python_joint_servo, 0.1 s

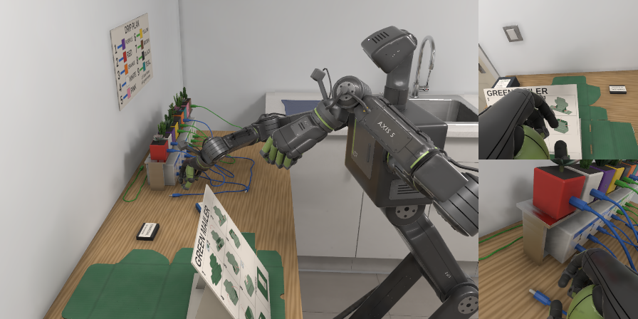R joints 68 29 -70 82 26 -98 129, 634 -233 36, 42 9 -90, 22 -98 0, 9, tips 17 30 106, 18 64 108, 7 43 74, -10 40 66, -21 39 59. L joints 135 75 -91 124 97 -83 76, 392 248 336, 11 -41 -90, -96 -27 0, 9, tips 17 -30 107, 18 -64 108, 6 -43 74, -10 -40 66, -21 -39 60. Torso joints 433. Base. Camera 587 1163 764, -10 -91 -41, -99 11 -1
right.servo_j([1.180, 0.515, -1.230, 1.432, 0.445, -1.704, 2.256])
right.gripper.move(0.009)
right.move_thumb(0.017, 0.030, 0.106)
right.move_index(0.018, 0.064, 0.108)
right.move_middle(0.007, 0.043, 0.074)
right.move_ring(-0.010, 0.040, 0.066)
right.move_little(-0.021, 0.039, 0.059)
left.servo_j([2.352, 1.303, -1.585, 2.157, 1.697, -1.452, 1.333])
left.gripper.move(0.009)
left.move_thumb(0.017, -0.030, 0.107)
left.move_index(0.018, -0.064, 0.108)
left.move_middle(0.006, -0.043, 0.074)
left.move_ring(-0.010, -0.040, 0.066)
left.move_little(-0.021, -0.039, 0.060)
torso.move(0.433)
base.move(0.000, 0.000, 0.000)

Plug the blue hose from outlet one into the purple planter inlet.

right.servo_j([1.170, 0.462, -1.239, 1.309, 0.422, -1.626, 2.241])
right.move_index(0.017, 0.064, 0.108)
right.move_middle(0.006, 0.043, 0.074)
right.move_little(-0.022, 0.039, 0.060)
